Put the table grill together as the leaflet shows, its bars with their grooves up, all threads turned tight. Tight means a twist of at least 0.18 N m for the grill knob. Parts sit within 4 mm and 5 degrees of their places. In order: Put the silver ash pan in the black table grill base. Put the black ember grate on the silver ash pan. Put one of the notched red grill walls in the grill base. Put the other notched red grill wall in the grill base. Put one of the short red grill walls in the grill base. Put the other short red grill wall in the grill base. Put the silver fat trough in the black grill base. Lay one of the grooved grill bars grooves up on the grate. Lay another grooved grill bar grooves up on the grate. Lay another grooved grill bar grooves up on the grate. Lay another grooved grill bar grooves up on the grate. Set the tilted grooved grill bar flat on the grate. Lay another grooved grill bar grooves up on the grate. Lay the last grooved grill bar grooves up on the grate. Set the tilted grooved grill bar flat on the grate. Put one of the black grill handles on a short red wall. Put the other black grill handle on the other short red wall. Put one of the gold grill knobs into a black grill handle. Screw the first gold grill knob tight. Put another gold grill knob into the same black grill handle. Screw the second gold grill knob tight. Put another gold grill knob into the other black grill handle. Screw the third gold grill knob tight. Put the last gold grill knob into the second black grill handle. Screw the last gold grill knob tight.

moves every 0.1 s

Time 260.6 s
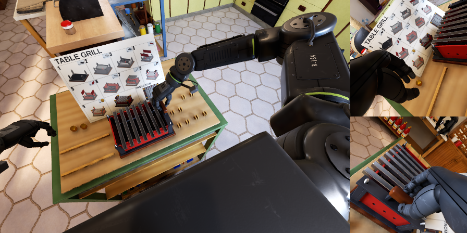C560 R487620333494600498410494457011t513526604i520550605m505550605r491535547l482534543e576549330 L401603291502599510484510402017t512476605i520446606m505446606r492466555l482467550e378550192 E475559

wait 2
Rt501506499i500498500m500497499
Rt500500499i500500501m501500500r501499501l500499501
Rt500499500i500501500m500501500
R501501499t500498500i500502500m500502500
Rt500498500i500502499m500502500
Rt500497500i500503500m500503500
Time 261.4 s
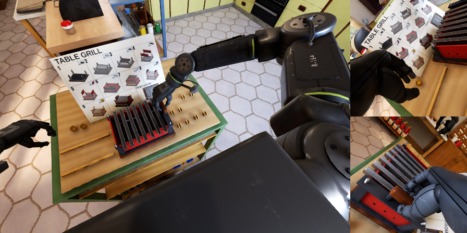C560 R488621333494600498410494457017t512523604i520552605m505552605r492534548l482534544e576549330 L401603290502599510484510402017t512476605i520446606m505446606r492466555l482467550e378550192 E475559

Rt500495500i500507500m500508500r500500502l500500501
Rt500497500r499501504l501499503
Ri500505500r499500504
Rl501499503
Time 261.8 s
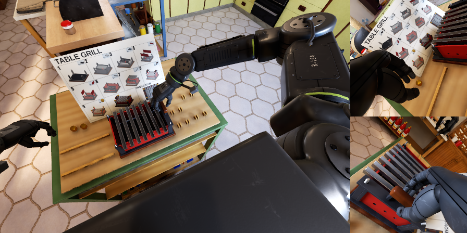C560 R488621333494600498410494457027t512520604i520559605m505560605r491534552l482533547e576549330 L401603290502599510484510402017t512476605i520446606m505446606r492466555l482467550e378550192 E475559

Rr500500502l500500503
Rr500500502
R501490499l500500502
R501473500500501500500r500500502
R506462502500505501500e512481494
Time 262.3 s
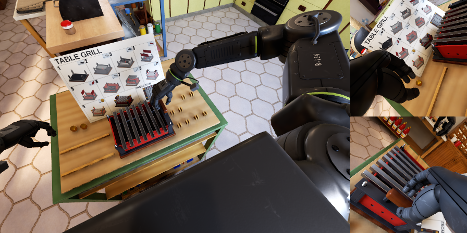C560 R488615333494600498409494458028t512519604i520559605m505560605r491534555l482532550e577547330 L401603290502599510484510402017t512476605i520446606m505446606r492466555l482467550e378550192 E475559

R514462504500512501500
R522471507500518501500
R526483508500521501500
R526491510500522501500
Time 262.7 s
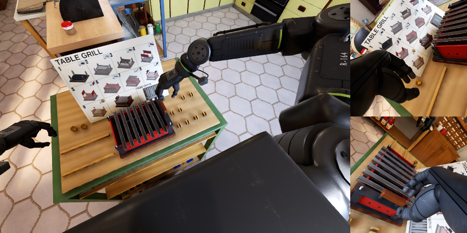C560 R495607336493600500403493478028t512519604i520559605m505560605r491534555l482532550e586542325 L401604290502599510484510402017t512476605i520446606m505446606r492466555l482467550e378551192 E475559

R526495510499522501500
R526496510499523501500
R526496509500523501500
R527496509500523501500e526509477
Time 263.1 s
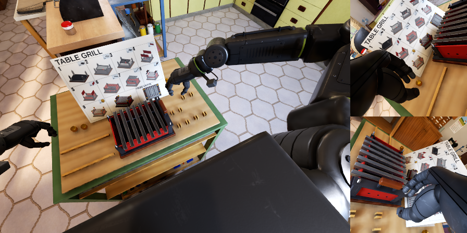C560 R504606340492600502401491506028t512519604i520559605m505560605r491534555l482532550e597543317 L401604291502599510484510402017t512476605i520446606m505446606r492466555l482467550e378551192 E475559

R527496509500523501500
R527496510500523501500
R526496510500523501500
R525496509500522501500
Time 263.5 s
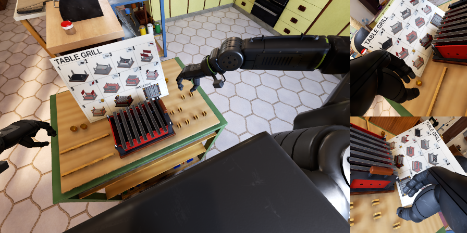C560 R513604344491599504406490534028t512519604i520559605m505560605r491534555l482532550e605546309 L401603291502599510484510402017t512476605i520446606m505446606r492466555l482467550e378551192 E475559

R523496508500520501500
R518497506500515501500
hold
R504500501500503500500
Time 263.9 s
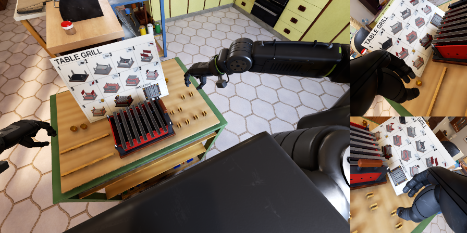C560 R518603346490599505413489549028t512519604i520559605m505560605r491534555l482532550e610548303 L401603291502599510484510402017t512476605i520446606m505446606r492466555l482467550e378551192 E475559

hold
hold
hold
B499501499
B497505494
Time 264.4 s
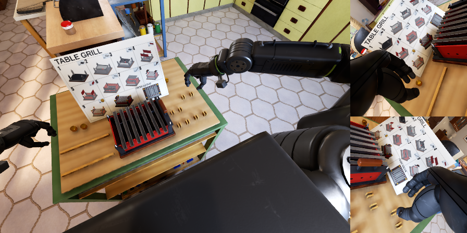C560 R518603346490599505414489549028t512519604i520559605m505560605r491534555l482532550e610548303 L401603291502599510484510402017t512476605i520446606m505446606r492466555l482467550e378551192 E475559

B494512487
B491518480
B488524474
R499498497 B485530467
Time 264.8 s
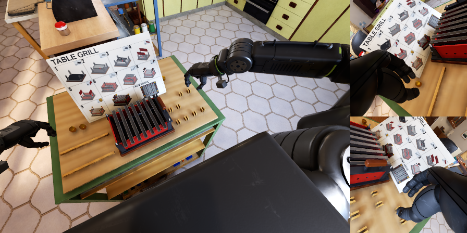C560 R518603346490599505414489549028t512519604i520559605m505560605r491534555l482532550e610548302 L401603290502599510484510402017t512476605i520446606m505446606r492466555l482467550e377550191 E475559

B482536461
B479541455
B477546450
B475551445
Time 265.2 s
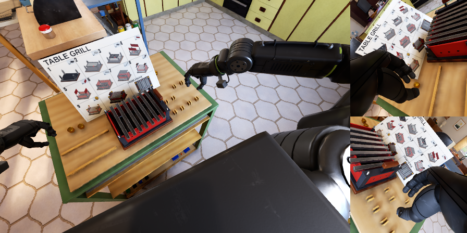C560 R518603346490599505414489549028t512519604i520559605m505560605r491534555l482532550e610548302 L401603290502599510484510402017t512476605i520446606m505446606r492466555l482467550e377550192 E475559

B474555440
B473559436
B471562433
B470564431
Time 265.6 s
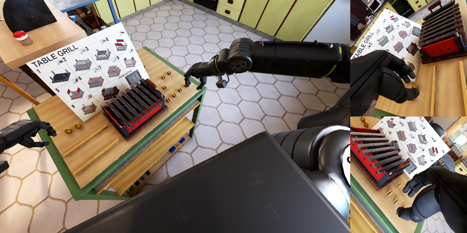C560 R518603346490599505414489549028t512519604i520559605m505560605r491534555l482532550e610548303 L401603291502599510484510402017t512476605i520446606m505446606r492466555l482467550e377551192 E475559

B469566429
B469568427
B469568426
B469568427
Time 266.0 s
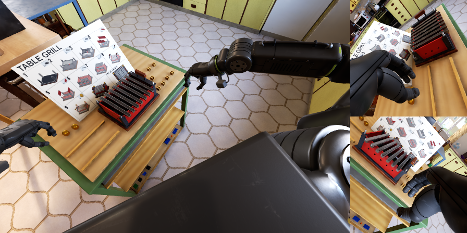C560 R518603346490599505414489549028t512519604i520559605m505560605r491534555l482532550e609548303 L401603291502599510484510402017t512476605i520446606m505446606r492466555l482467550e377551193 E475559

B468568428
B469567428
B470564430
B471562433
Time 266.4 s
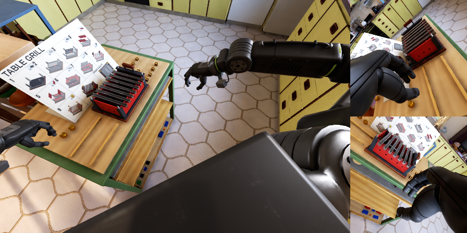C560 R519603346490599505414489549028t512519604i520559605m505560605r491534555l482532550e610548303 L401603291502599510484510402017t512476605i520446606m505446606r492466555l482467550e377551193 E475559

B472559436
B474555440
B476551444
B478547449
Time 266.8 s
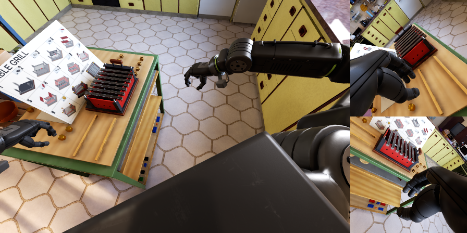C560 R519603346490599505414489549028t512519604i520559605m505560605r491534555l482532550e610548303 L401603291502599510484510402017t512476605i520446606m505446606r492466555l482467550e378551193 E475559

B479542455
B482536461
B485530466
B487525472
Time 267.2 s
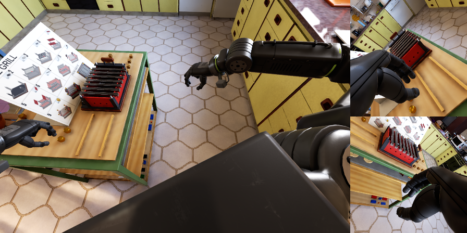C560 R519603347491599505414489549028t512519604i520559605m505560605r491534555l482532550e610548304 L401603291502599510484511402017t512476605i520446606m505446606r492466555l482467550e378551193 E475559

B490519480
B493512487
B497506493
B499504496
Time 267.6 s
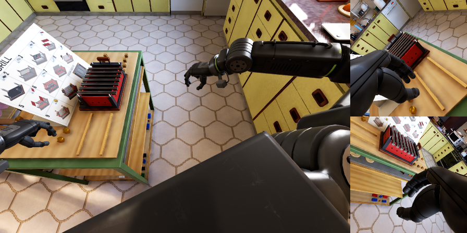C560 R519603346491599505414489549028t512519604i520559605m505560605r491534555l482532550e610548303 L401603291502599510484510402017t512476605i520446606m505446606r492466555l482467550e378551193 E475559

B498506494
B495512488
B493519481
B492526475
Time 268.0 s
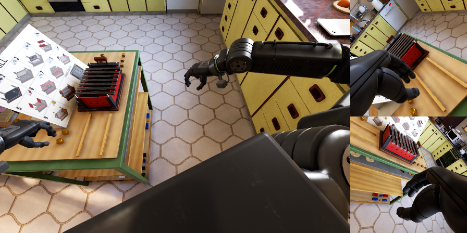C560 R518603346490599505414489549028t512519604i520559605m505560605r491534555l482532550e609548302 L401603290502599510484510402017t512476605i520446606m505446606r492466555l482467550e377550191 E475559

B490532469
B488538464
B486544458
B485549453
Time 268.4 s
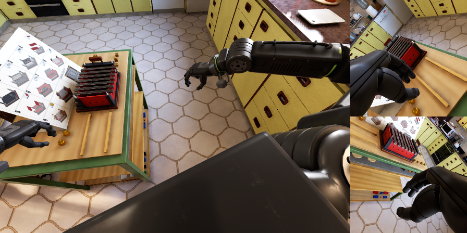C560 R518603346490599505414489549028t512519604i520559605m505560605r491534555l482532550e610548302 L401603290502599510484510402017t512476605i520446606m505446606r492466555l482467550e377550192 E475559

B484553449
B483557445
B482561441
B481564438
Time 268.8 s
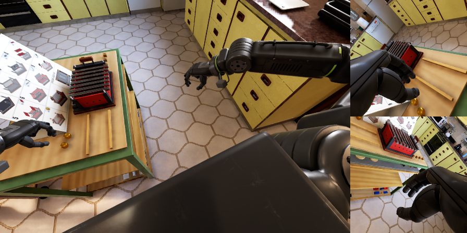C560 R518603346490599505414489549028t512519604i520559605m505560605r491534555l482532550e609548303 L401603291502599510484510402017t512476605i520446606m505446606r492466555l482467550e377551192 E475559

B481567436
B480570434
R499499499 B480572432
B479572430
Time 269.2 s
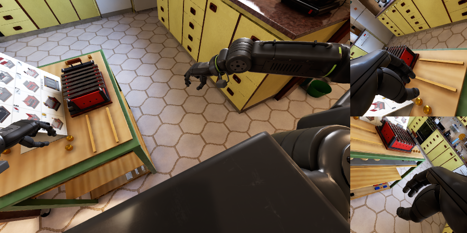C560 R518603346490599505414489549028t512519604i520559605m505560605r491534555l482532550e609548303 L401603291502599510484510402017t512476605i520446606m505446606r492466555l482467550e377551192 E475559

B480573430
B479573430
B480572431
B480570432
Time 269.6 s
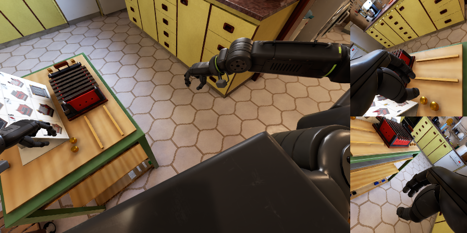C560 R518603346490599505414489549028t512519604i520559605m505560605r491534555l482532550e610548303 L401603291502599510484510402017t512476605i520446606m505446606r492466555l482467550e377551193 E475559

B480569434
B481566437
B482563440
B482560443
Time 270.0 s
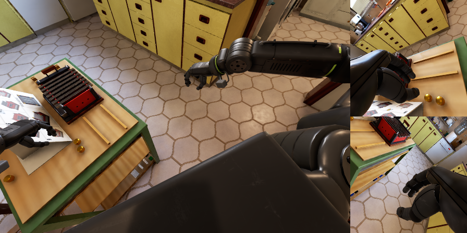C560 R519603346490599505414489549028t512519604i520559605m505560605r491534555l482532550e610548303 L401603291502599510484510402017t512476605i520446606m505446606r492466555l482467550e378551193 E475559

B483556446
B485551450
B486546455
B487541461
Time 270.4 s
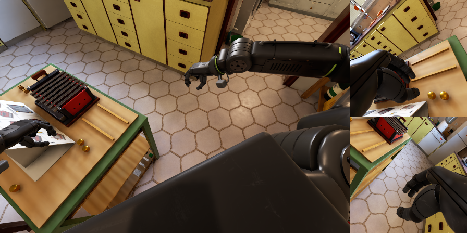C560 R519603346491599505414489549028t512519604i520559605m505560605r491534555l482532550e610548303 L401603291502599510484510402017t512476605i520446606m505446606r492466555l482467550e378551193 E475559

B489535466
B491529471
B492524477
B494517484
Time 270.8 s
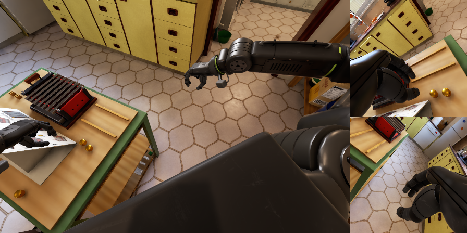C560 R519603346491599505414489549028t512519604i520559605m505560605r491534555l482532550e610548303 L401603291502599510484510402017t512476605i520446606m505446606r492466555l482467550e378551193 E475559

B496511490
hold
hold
hold
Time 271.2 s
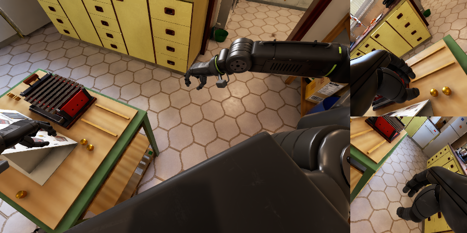C560 R519603346491599505414489549028t512519604i520559605m505560605r491534555l482532550e610548303 L401603291502599510484510402017t512476605i520446606m505446606r492466555l482467550e378551193 E475559

E508497
E529490
E561479
E595468
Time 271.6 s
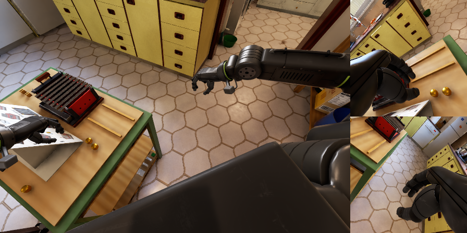C558 R529603343491599506419489557028t512519604i520559605m505560605r491534555l482532550e616549291 L407604299503599510474510404017t512476605i520446606m505446606r492466555l482467550e374551204 E480557

E624458
E641452
E646450
E636453
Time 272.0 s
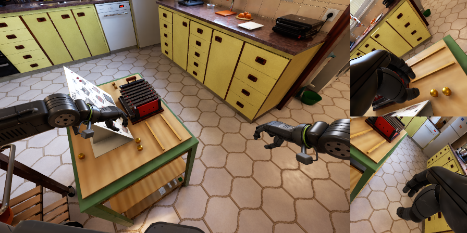C547 R584607309495599510461489591028t512519604i520559605m505560605r491534555l482532550e630552219 L456607336508599507428510432017t512476605i520446606m505446606r492466555l482467550e378555271 E512547

E613461
E579473
hold
hold
